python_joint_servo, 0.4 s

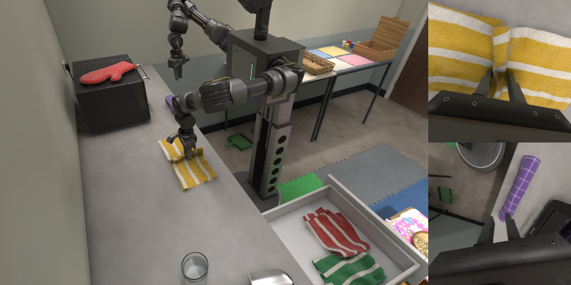R joints 136 52 -127 142 -70 17 50, 356 -334 1112, 0 0 -100, 83 56 0, 24. L joints 98 14 -121 102 -60 1 -4, 491 128 925, 0 0 -100, -1 -100 0, 34. Torso joints 807. Camera 780 1005 1739, -34 -70 -63, -90 44 0
right.servo_j([2.379, 0.910, -2.221, 2.485, -1.216, 0.302, 0.874])
right.gripper.move(0.024)
left.servo_j([1.703, 0.246, -2.112, 1.782, -1.047, 0.020, -0.077])
left.gripper.move(0.034)
torso.move(0.807)

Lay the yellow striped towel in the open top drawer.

left.servo_j([1.706, 0.246, -2.113, 1.744, -1.047, 0.042, -0.110])
